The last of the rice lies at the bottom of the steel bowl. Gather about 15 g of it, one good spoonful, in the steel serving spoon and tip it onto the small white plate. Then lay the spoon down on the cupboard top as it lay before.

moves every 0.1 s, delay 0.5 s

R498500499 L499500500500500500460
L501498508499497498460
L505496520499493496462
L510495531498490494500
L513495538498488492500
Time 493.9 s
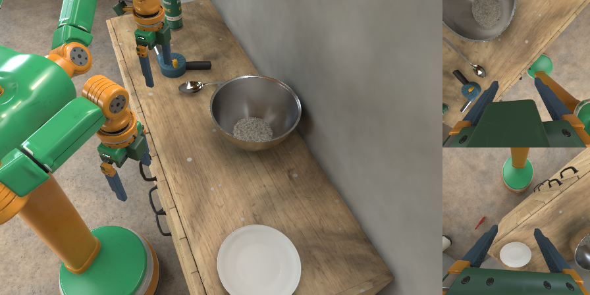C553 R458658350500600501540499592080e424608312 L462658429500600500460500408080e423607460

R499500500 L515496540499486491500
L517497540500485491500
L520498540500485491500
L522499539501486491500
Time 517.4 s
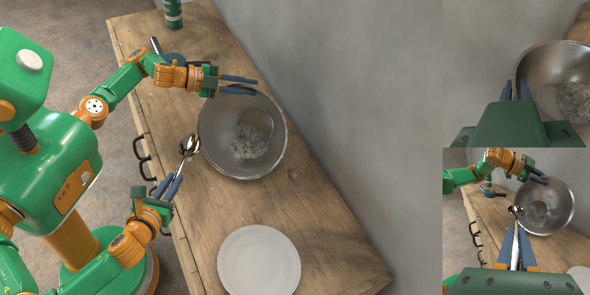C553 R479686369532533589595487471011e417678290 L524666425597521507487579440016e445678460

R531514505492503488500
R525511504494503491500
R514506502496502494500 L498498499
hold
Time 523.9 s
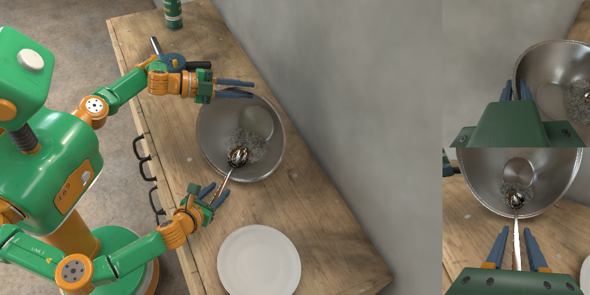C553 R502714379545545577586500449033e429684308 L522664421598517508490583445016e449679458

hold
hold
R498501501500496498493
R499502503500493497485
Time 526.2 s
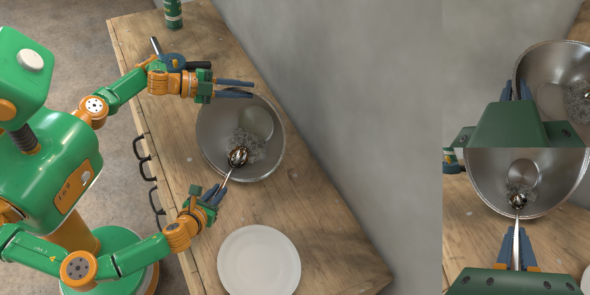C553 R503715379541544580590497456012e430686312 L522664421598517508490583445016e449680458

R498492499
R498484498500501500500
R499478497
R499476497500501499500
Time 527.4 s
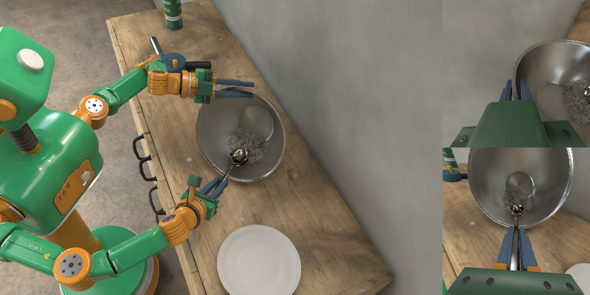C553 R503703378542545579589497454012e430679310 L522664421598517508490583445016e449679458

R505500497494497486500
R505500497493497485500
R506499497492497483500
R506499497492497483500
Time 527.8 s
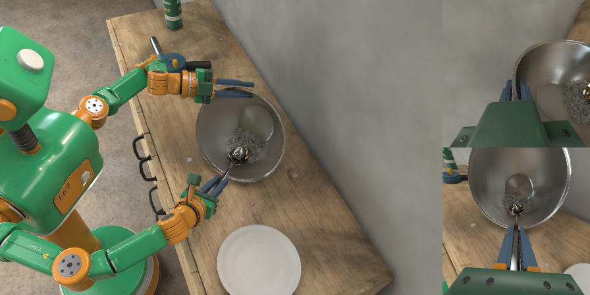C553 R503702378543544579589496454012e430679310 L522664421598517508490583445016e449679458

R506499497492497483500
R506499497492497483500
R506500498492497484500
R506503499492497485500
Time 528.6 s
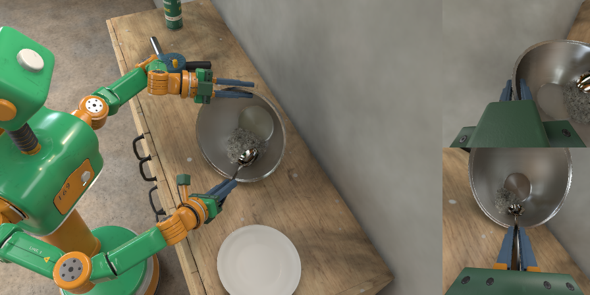C553 R510703376556538574579448467012e430683309 L522664421598517508490583445016e449679458

R476504513502501505500
R474501514503500507500e499478494
R474497514504500508500
R474495513505501509500
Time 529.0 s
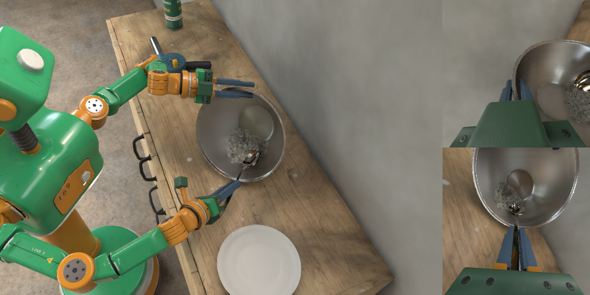C553 R511706377559535572571435473012e430686309 L522664421598517508490583446016e449680458

R474493512507501510500
R476493511508502512500
R479493509510502514500
R481493508511502514500
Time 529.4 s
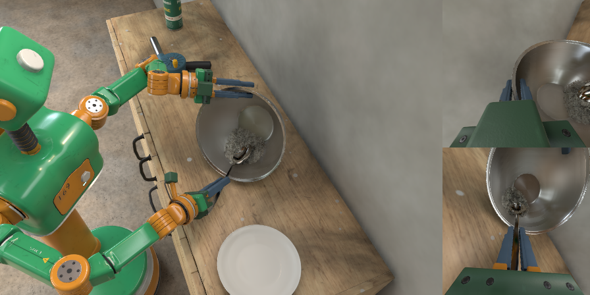C553 R502708383558536573575441469012e429676306 L522664421598517508490583446016e449680458

R483493507511502515500
R485492506511502515500
R486493505512502514500
R487493504512502514500
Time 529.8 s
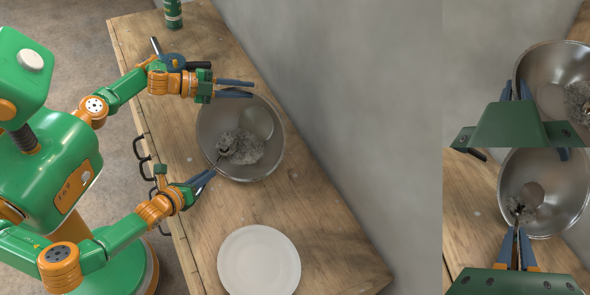C553 R493705388555538575582458462012e427665307 L522664421598517508490583446016e449680458

R488494504512501514500
R489495504512501514500
R490496503512501514500
R491497502512500514500
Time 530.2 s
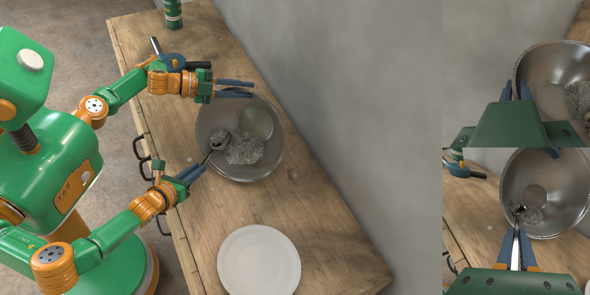C553 R487702390549537579587484453012e426666305 L522664421598518507489583446016e449679458

R492499501513500514500
R494500500513500513500
R498503497512500511500
R503506494511500509500
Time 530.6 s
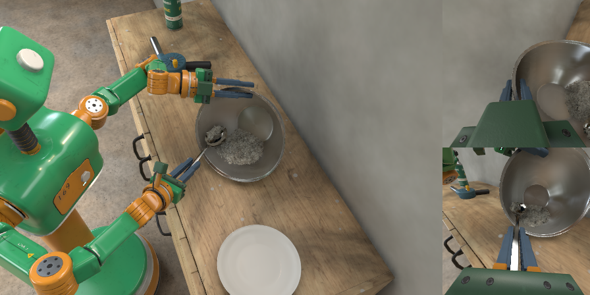C553 R484700391544533583586512450012e425671302 L522664421598518507489583446016e449679458

R510507490508500504500
R514508487505500500500
R514507488499500495500
R512504490493501491500
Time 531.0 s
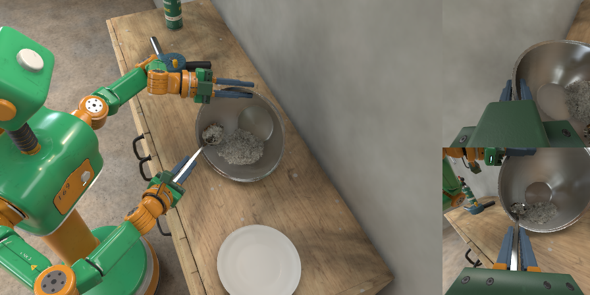C553 R482700391539525589580538454012e425682299 L522664421598517507489583445016e449679458

R507501494494501492500
hold
hold
hold
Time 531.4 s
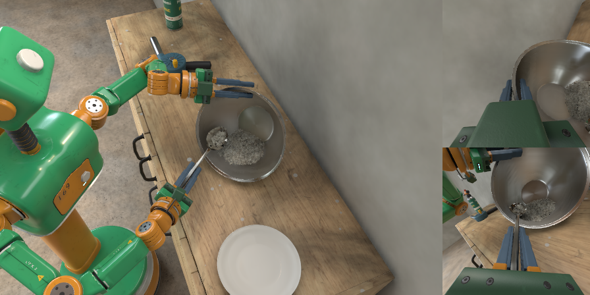C553 R487704387537518591579546459012e424693301 L522664421598517508490583445016e449680458

R504498497495501494500
R510499494490501488500
R512500493488500486500
R512501492488500486500
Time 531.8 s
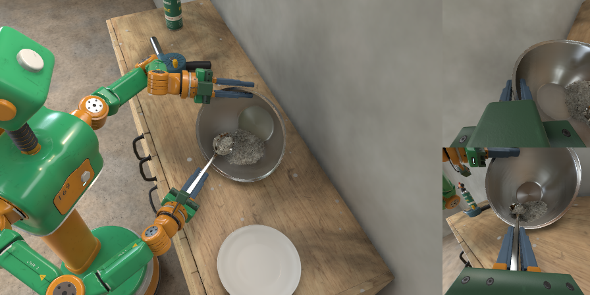C553 R490704385539521590582537456012e424692302 L522664421598517508490583445016e449680458

R512500492488500485500
R511500493488499485500
R511500494488499486500
R511499494488499486500
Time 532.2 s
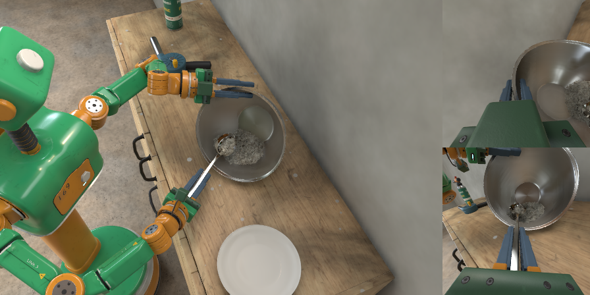C553 R493704384542525587585523452012e426689302 L522664421598517508490583445016e449680458

R511499494488498485500
R511498495488498485500
R511498495488498486500
R510499496488498486500
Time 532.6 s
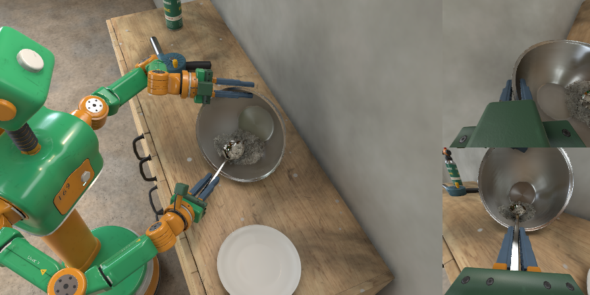C553 R499705381547531583587496452012e427687304 L522664421598517508490583445016e449680458

R509502498489498486500
R506505501490498487500
R498507504492498490500
R488506508495499494500
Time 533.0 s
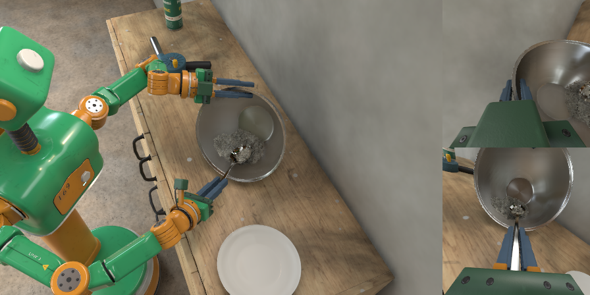C553 R504705379552535578585469457012e429685307 L522664421598517508490583445016e449680458

R481503511
R476499513500499501500
R474496514502500505500e499471498
R474494513504501507500e499461503
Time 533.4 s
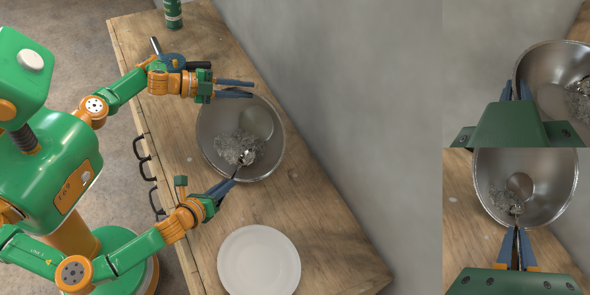C553 R509707379557536574578447466012e429685309 L522664421598517508490583445016e449680458

R474493512507501510500e497464506
R476493510509502513500e497475505
R479493509510502514500
R481493509511502515500
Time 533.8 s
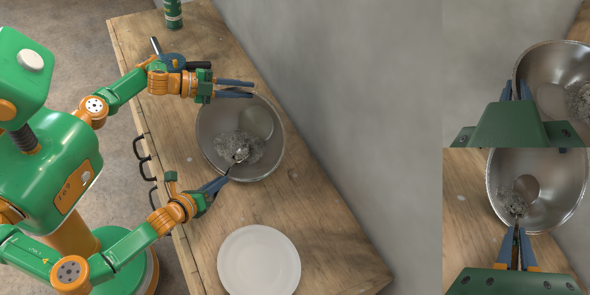C553 R501708383558537573576444467012e429676306 L522664421598517508490583445016e449679458

R483493507512502515500
R485494506512502515500
R486494505512502515500
R487494504512501514500
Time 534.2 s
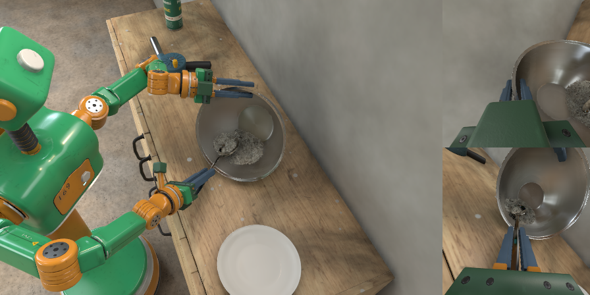C553 R493705388554538575583460460012e427663308 L522664421598517508490583446016e449680458

R488495504512501513500
R489495504512501514500
R490496503512500514500
R491498502512500514500
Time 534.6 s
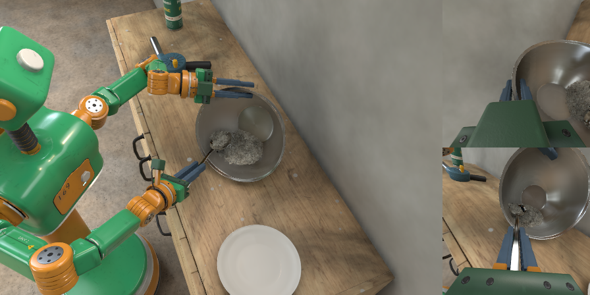C553 R487702390549536579587488452012e426666304 L522664421598518507489583446016e449679458

R493500501512500513500
R494501500512500512500
R499504496512499510500
R506507492511499508500
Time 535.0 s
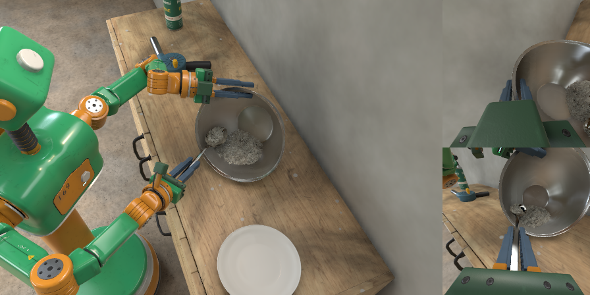C553 R483700392544532584585515450012e425673301 L522664421598518507489583446016e449679458

R510508489510500506500
R510507489507501503500
R505504493504501501500
hold
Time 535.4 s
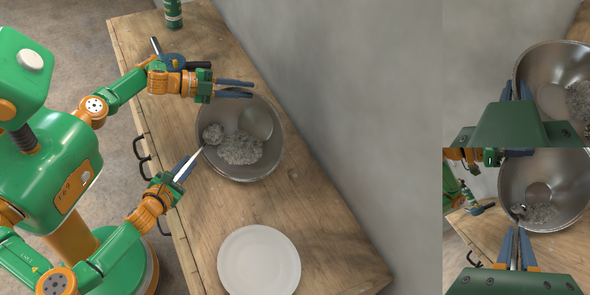C553 R482700391539524589579540454012e424685300 L522664421598518507489583446016e449679458

hold
hold
hold
hold
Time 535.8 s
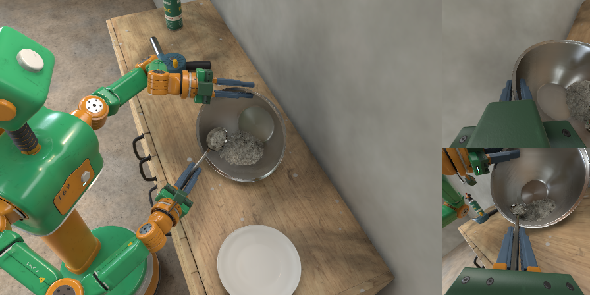C553 R486703387537516592576551460012e423696301 L522664421598517508490583445016e449680458

hold
R502500498497500495500
R506500495493500491500
R509500493490500488500
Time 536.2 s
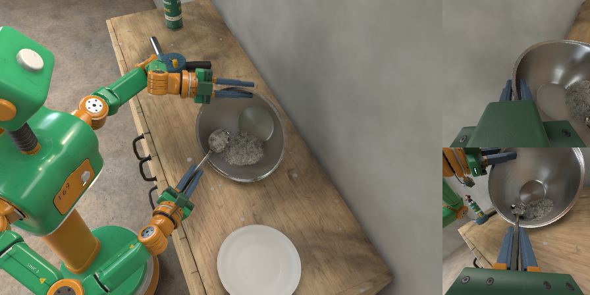C553 R486703387537516592576552460012e423696301 L522664421598517508490583445016e449680458

R511501492488500486500
R512501491488500485500
R511501491488499485500
R511501491488499486500
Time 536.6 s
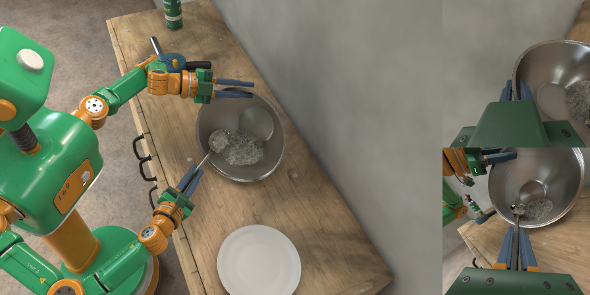C553 R487704387538517591578547459012e423695302 L522664421598517508490583445016e449680458

R512500491488499486500
R511500492489499485500
R511500493489499485500
R511500494488499485500
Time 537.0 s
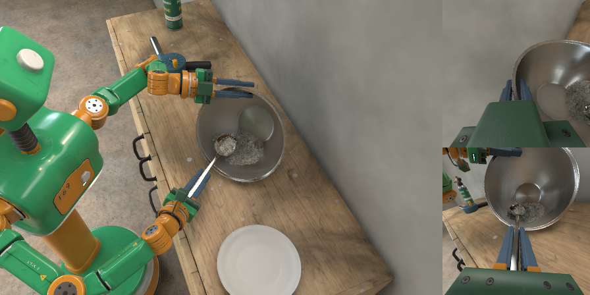C553 R493704383542525588585522453012e425692303 L522664421598517508490583445016e449680458

R511499494488498486500
R510499494488498486500
R510499494489498485500
R510499495489498485500
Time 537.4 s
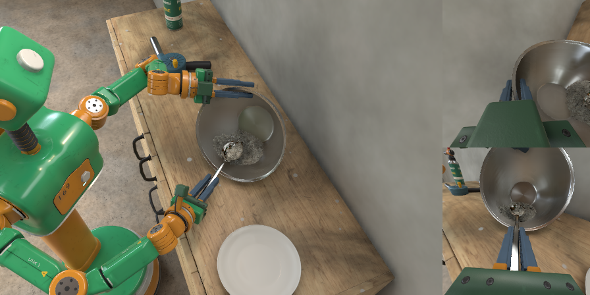C553 R499705380546530583588495453012e427690304 L522664421598517508490583445016e449680458

R510501495489498486500
R507504498489498487500
R502506501491498488500
R493507504494499492500
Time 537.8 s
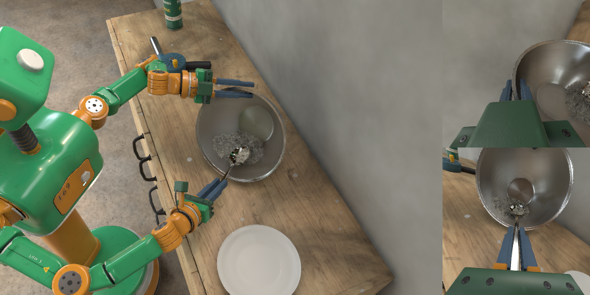C553 R504705378551535579586468459012e428688307 L522664421598517508490583445016e449680458

R484507507
R477503510500499502500
R474500512501499504500
R474497513502500506500
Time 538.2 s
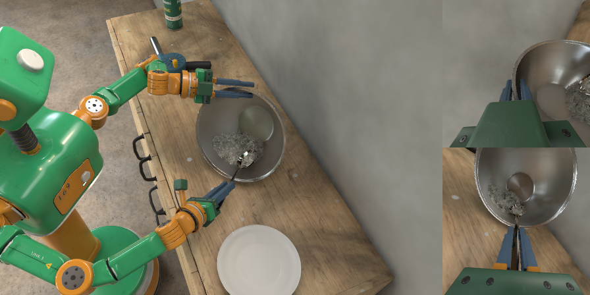C553 R509707377556536575578446469012e429688309 L522664421598517508490583445016e449680458

R474494514505501508500
R475493513507501511500e500483497
R477492512509502513500
R480491511510502514500
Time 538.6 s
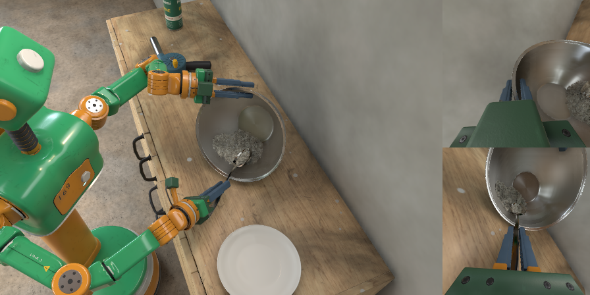C553 R502709380557536574576442470012e427685304 L522664421598517508489583446016e449679458

R483491510511502515500
R485492509511502515500
R486493507512502515500
R487493506512501514500
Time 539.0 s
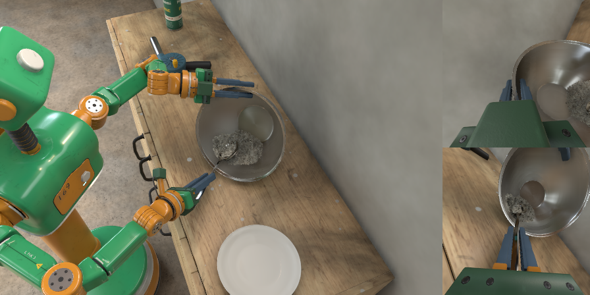C553 R493706385554538575582455464012e426677302 L522664421598518507489583446016e449679458

R488493506512501514500
R489495505512501514500
R489496504512501514500
R490497504512501514500
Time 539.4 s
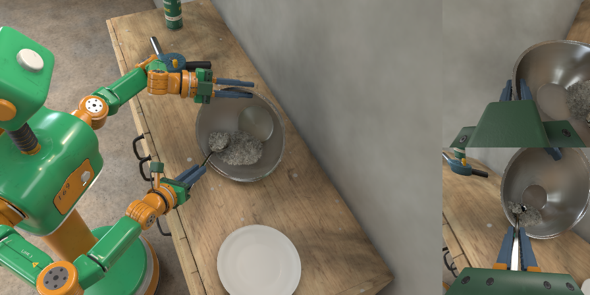C553 R488703389549537579587480455012e426677301 L522664421598518507489583446016e449679458

R491497503512500514500
R492499502512499514500
R495500500512500512500
R501504496511500509500
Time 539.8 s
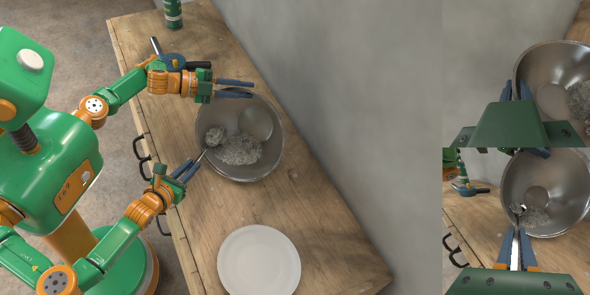C553 R484701391544532584587508451012e425680300 L522664421598518507489583446016e449679458

R506506491509499505500
R509507489508500502500
R510507490506501500500
R506504493
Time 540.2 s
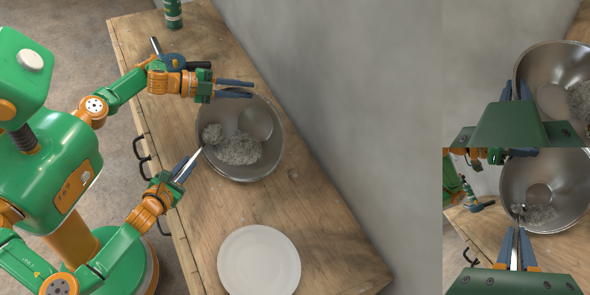C553 R482700391539525589582534454012e424688300 L522664421598518507489583446016e449679458

hold
R498499499500500500500
R498499500
hold
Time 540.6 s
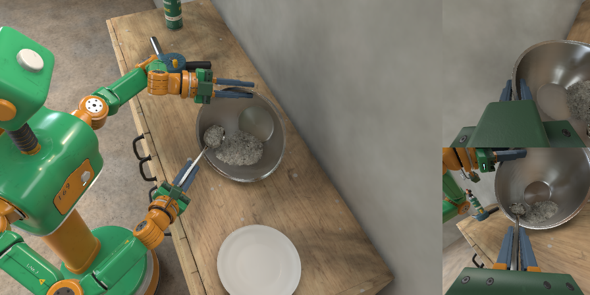C553 R485703388537516592579546460012e422699302 L522664421598517508490583445016e449680458

hold
hold
R503499498496500495500
R507500495492500491500
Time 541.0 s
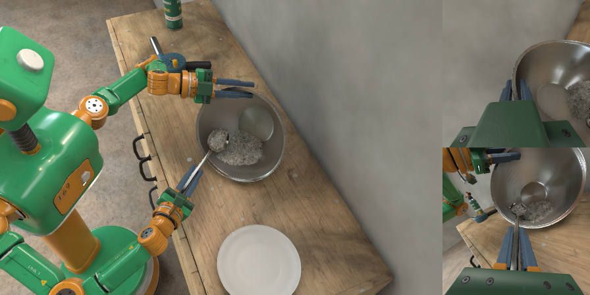C553 R486703387537515592579547461012e422700303 L522664421598517508490583445016e449680458

R511500493490501488500
R512501493489501487500
R513500493488500486500
R513500493487500486500
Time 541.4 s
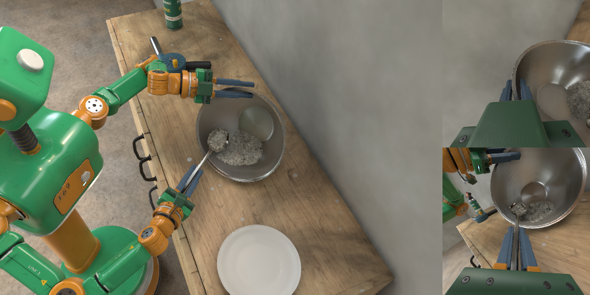C553 R487703387537515592580546460012e422699303 L522664421598517508490583445016e449680458

R513500492487500486500
R513500493487499486500
R513498494488499485500
R513498495488499485500
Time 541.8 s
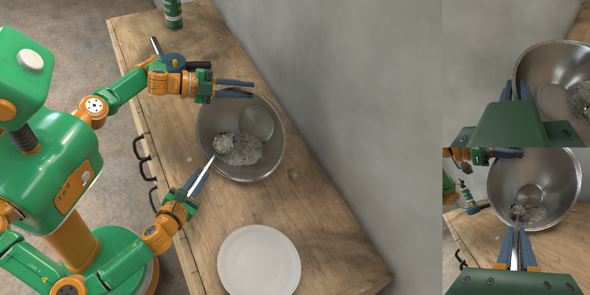C553 R492704384541523588586524454012e425695304 L522664421598517508490583445016e449680458

R513497496488498485500
R513497496488498486500
R513497497488498486500
R512497497488498485500
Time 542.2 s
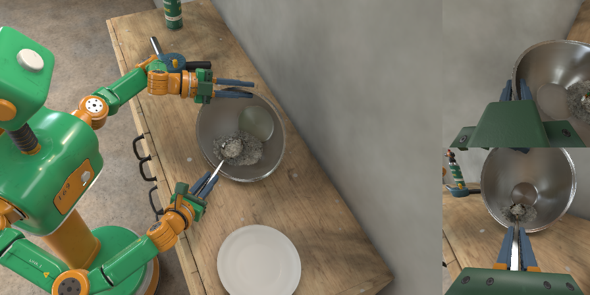C553 R499704382545531584588497453012e427692306 L522664421598517508490583445016e449680458

R512499498489497485500
R510502501490497486500
R503505505492498490500
R495506509495499493500
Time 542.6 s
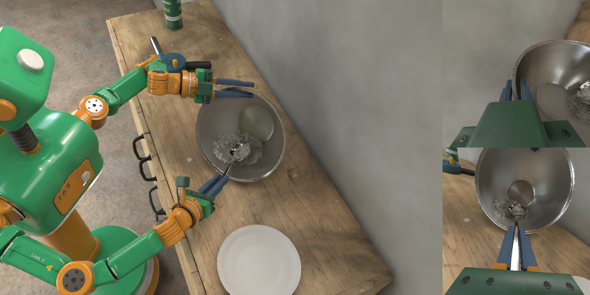C553 R505704380550536579586470459012e430689310 L522664421598517508490583445016e449680458

R485505511
R478503513500500501500
R474499513501500503500
R473496512502500505500 L498498499
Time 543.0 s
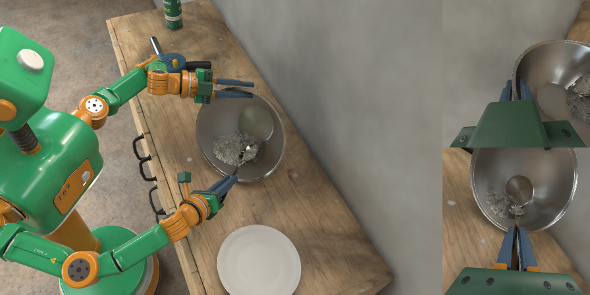C553 R511704380555537575579447469012e431688314 L522664421598517508490583445016e449680458

R473494510505501508500
R474494509507501511500e498490493
R476494509510501513500
R479494507511502515500
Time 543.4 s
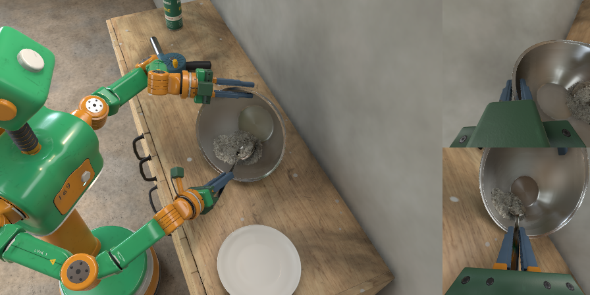C553 R505706385557537574577443470012e430687310 L522664421598517508490583446016e449680458

R481495506512502515500
R483495505512502515500
R484495504512501514500
R486495502512501514500
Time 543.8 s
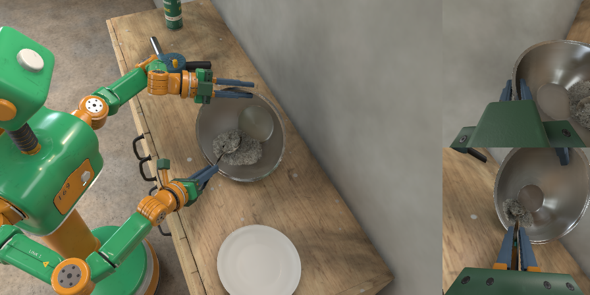C553 R495704389554538575582456464012e428683305 L522664421598518508489583446016e449680458

R487495502512501515500
R488495502512501515500
R489496501512501514500
R490497501512500513500
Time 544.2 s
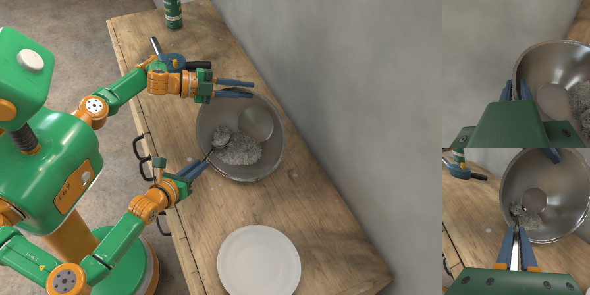C553 R488702391549535580587482454012e427684303 L522664421598518507489583446016e449680458

R491500500512500513500
R494502498512500512500
R500505494511499507500
R505508490509499502500
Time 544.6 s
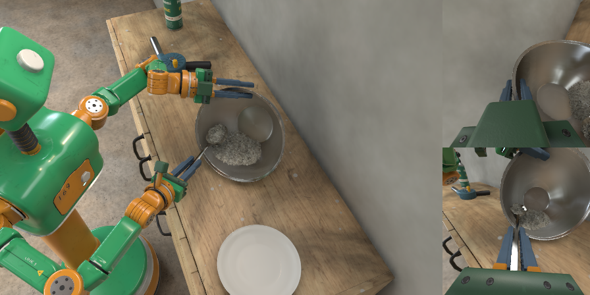C553 R484700392544531584587510451012e425687301 L522664421598518507489583446016e449680458

R509508488506500499500
R510507489504501498500
R506504494
hold
